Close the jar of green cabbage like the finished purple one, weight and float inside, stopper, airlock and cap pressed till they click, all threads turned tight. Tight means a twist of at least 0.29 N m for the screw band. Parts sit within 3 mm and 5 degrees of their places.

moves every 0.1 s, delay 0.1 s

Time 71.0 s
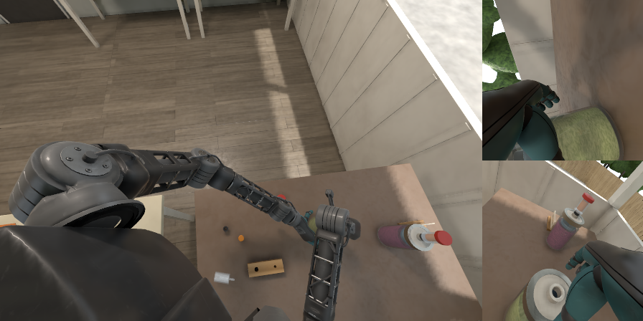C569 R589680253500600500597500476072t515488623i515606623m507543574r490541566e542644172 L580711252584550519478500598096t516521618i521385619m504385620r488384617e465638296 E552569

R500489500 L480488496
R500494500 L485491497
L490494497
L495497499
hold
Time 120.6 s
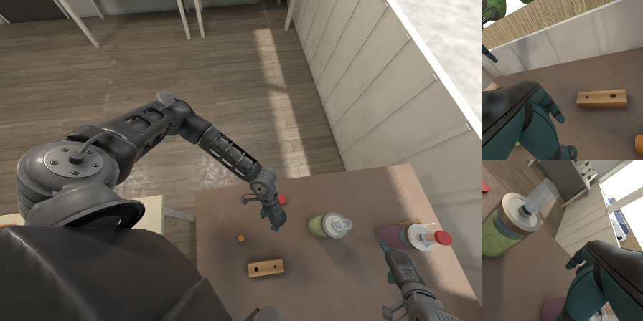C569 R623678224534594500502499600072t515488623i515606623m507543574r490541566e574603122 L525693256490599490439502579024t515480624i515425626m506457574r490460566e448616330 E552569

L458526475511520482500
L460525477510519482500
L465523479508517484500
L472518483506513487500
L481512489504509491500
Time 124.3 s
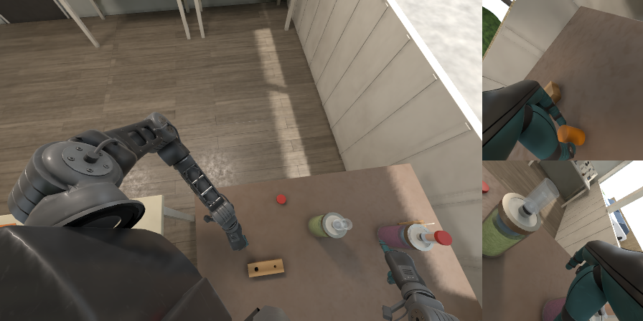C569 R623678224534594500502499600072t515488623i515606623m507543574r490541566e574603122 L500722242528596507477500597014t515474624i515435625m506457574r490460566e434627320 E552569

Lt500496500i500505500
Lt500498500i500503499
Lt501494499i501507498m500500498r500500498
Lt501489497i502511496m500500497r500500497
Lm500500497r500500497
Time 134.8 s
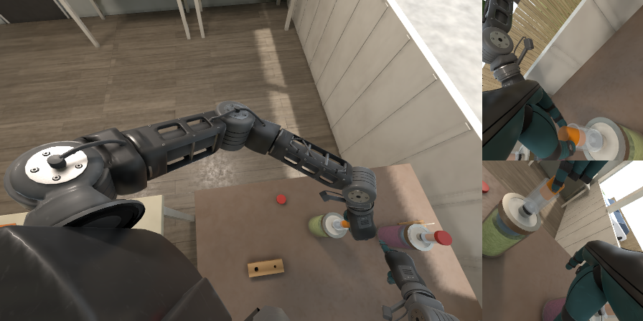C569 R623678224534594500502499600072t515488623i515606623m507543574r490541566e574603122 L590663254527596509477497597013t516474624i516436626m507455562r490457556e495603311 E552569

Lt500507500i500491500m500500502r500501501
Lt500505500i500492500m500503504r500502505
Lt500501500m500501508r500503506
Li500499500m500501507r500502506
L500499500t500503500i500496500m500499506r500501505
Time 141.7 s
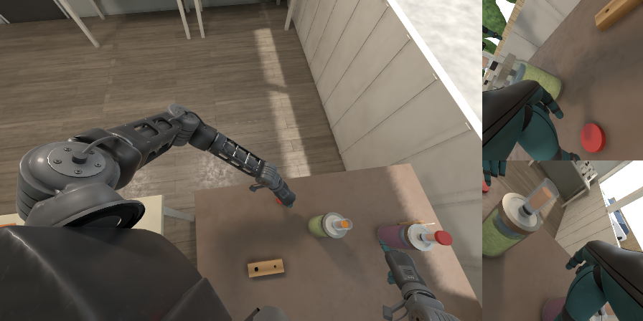C569 R623677224534594500502499600072t515488623i515606623m507543574r490541566e574603122 L551715286527594521439500579040t515491624i515416626m507456574r490460566e454622324 E552569

L498510499
L498513499
L498516500
L498517500
L499516499
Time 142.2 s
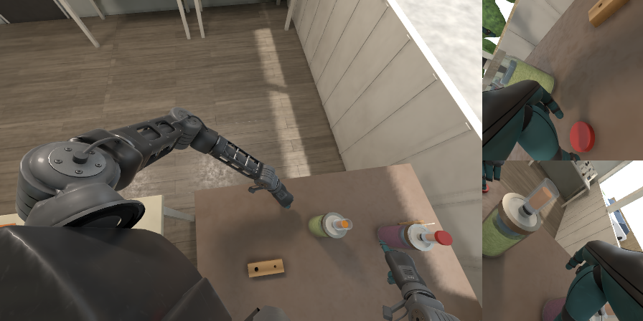C569 R623677224534594500502499600072t515488623i515606623m507543574r490541566e574603122 L550721286526594521438500579040t515491624i515416626m507456574r490460566e455623322 E552569

L499514499
L500511500
L500509501
L500506501
L500504500
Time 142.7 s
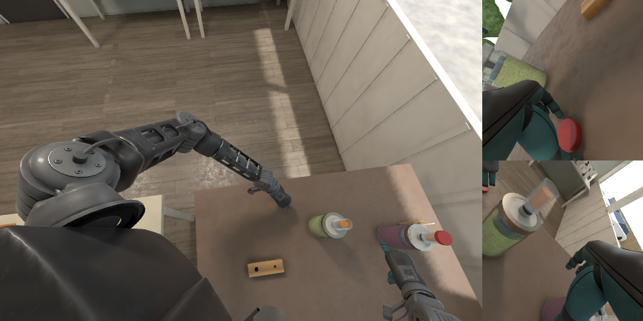C569 R623677224534594500502499600072t515488623i515606623m507543574r490541566e574603122 L549728286526594520438500579040t515491624i515416626m507456574r490460566e458625319 E552569

hold
hold
L500501500i499499500
Lt500494500i500505500
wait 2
Lt500496500i500505500
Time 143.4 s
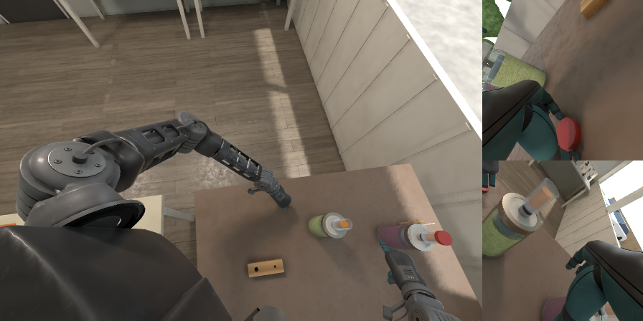C569 R623677224534594500502499600072t515488623i515606623m507543574r490541566e574603122 L550728286527594521438500579034t515487624i515420626m507456574r490460566e459625319 E552569

Lt500496500i500505500
Li500505500
Lt500496500i500506500
Lt500496500i500506500
Lt501496500i501506500
Li501506499
Lt502490499i502512498m500500498r500499498
L499501500500500501500t501483497i502518496m500500497r500500497
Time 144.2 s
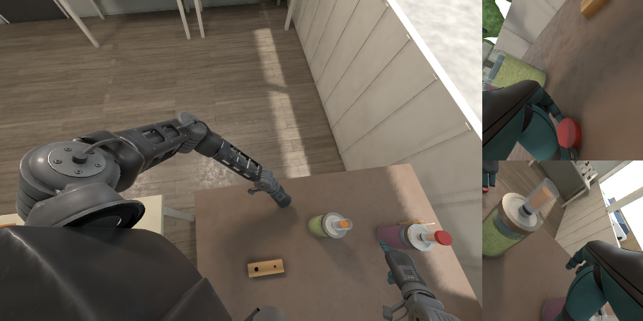C569 R623677224534594500502499600072t515488623i515606623m507543574r490541566e574603122 L550728286527594520439500579027t514483624i515426626m507456574r490460566e459625319 E552569

Lt502482497m500500497r500500497
Lt502481496i502519495m500500497r500500497
Lm500500497r500500497
Lm500500497r500500497
Li503518496m500500497r500500497
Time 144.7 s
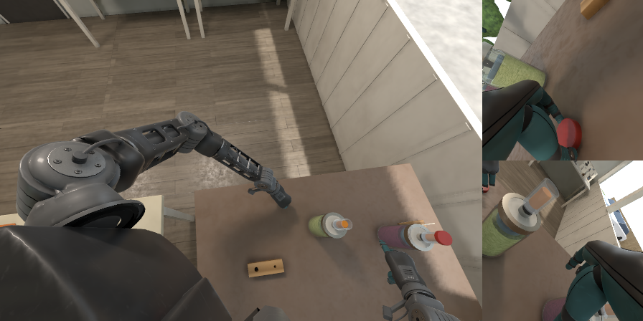C569 R623677224534594500502499600072t515488623i515606623m507543574r490541566e574603122 L550728286526594520439500579025t515482624i514427625m507456568r490460560e459625319 E552569

hold
Lm500500497r500499498
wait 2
Lt501482497m500499498r500499499
hold
L499499499
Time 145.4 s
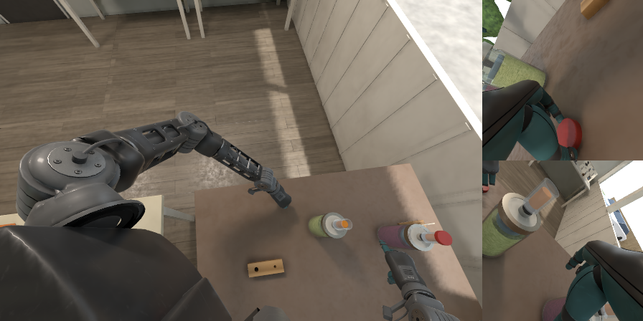C569 R623677224534594500502499600072t515488623i515606623m507543574r490541566e574603122 L550728286526594520439500579026t515482624i515427625m507455563r490458557e459625319 E552569

L499494499r499499499
L502485499500501500500t501484497i502515497
L505474498t501489498i501510498r500499499
L510462494500502500500t500491499i500508499
L514454489500502500500
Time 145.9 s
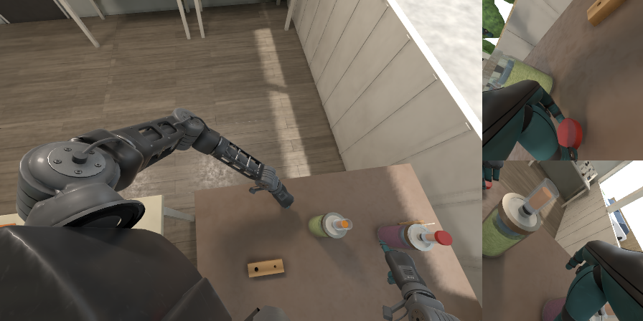C569 R623677224534594500502499600072t515488623i515606623m507543574r490541566e574603122 L551720284526594520439500580026t515482624i515427625m507455563r490457556e457623321 E552569

L519448486500503500500m500500501r500500501
L522444484500504500500i501510498
L523442483500504500500
L523443483500504500500
L523443482500504500500t501491499i501509499e523481506
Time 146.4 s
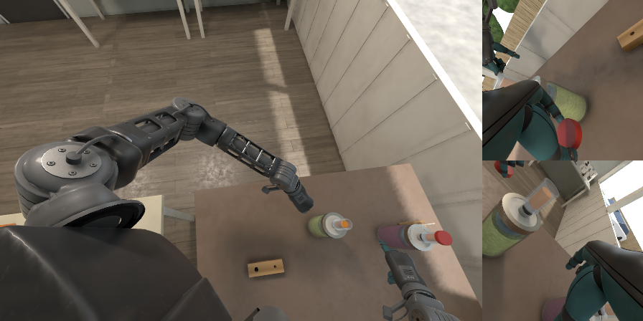C569 R623677224534594500502499600072t515488623i515606623m507543574r490541566e574603122 L563687275528594519445500584027t514483624i515427625m507455564r490457556e462615327 E552569

L523443482500504500500
L524443483500504500500
L524445482499504500500
L526456480500504501500
L529470478500504500500
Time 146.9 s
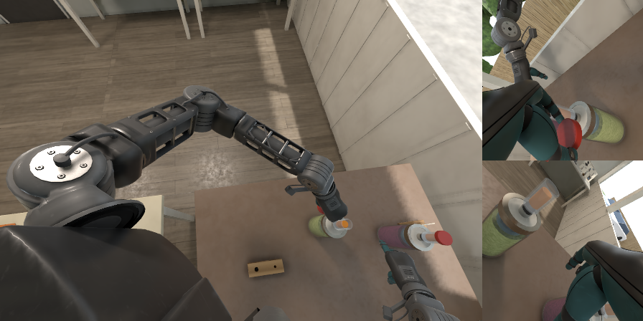C569 R623677224534594500502499600072t515488623i515606623m507543574r490541566e574603122 L576659266529594516452500588027t515483624i514427626m507455564r490457556e477605326 E552569

L531487477500504500500
L530502478500503500500t500490498i501510498
L524510482500502500500
L517511487t500488498i502512498m500500499
L509508493500501499500t501490499i502510498
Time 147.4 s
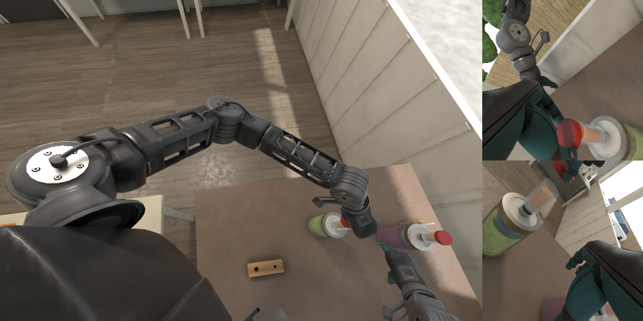C569 R623677224534594500502500600072t515488623i515606623m507543574r490541566e574603122 L589658256529594515456500590027t514483624i514427626m507455564r490457556e489605317 E552569

Lt501491499i502509498
L500501500
Lm500500501
Lt500490499
Lt501488498i501510498
Lt501486498i501512498
Lt501485498i501514498m500500499
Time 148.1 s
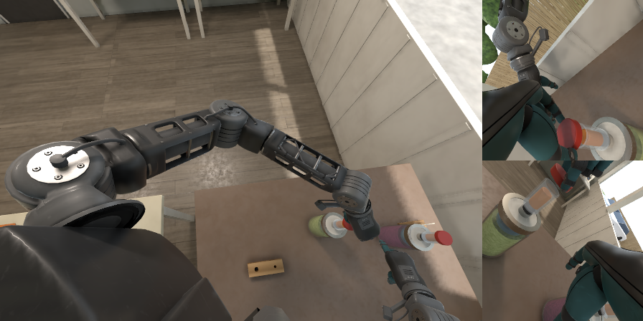C569 R623677224534594500502499600072t515488623i515606623m507543574r490541566e574603122 L591659254530594515457500590027t514483624i516427625m507455564r490457556e491605314 E552569

Lt501483497i501515497r500500499
Lt501490499i501511498
Lt501492499i501509498
hold
Lm500500501r500500501
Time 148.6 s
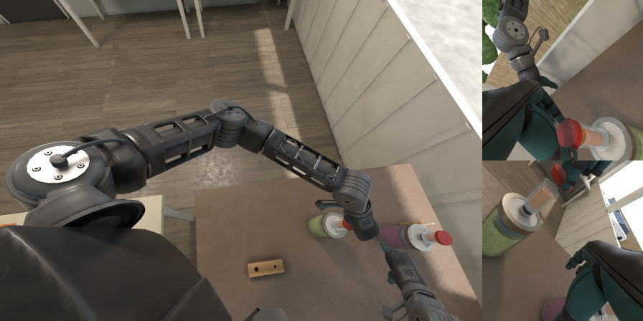C569 R623677224534594500502499600072t515488623i515606623m507543574r490541566e574603122 L591659254530594515457500590027t515483624i515427626m507455563r490457555e491605314 E552569

hold
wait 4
L500502500
L500504499
L500506499
L501508499
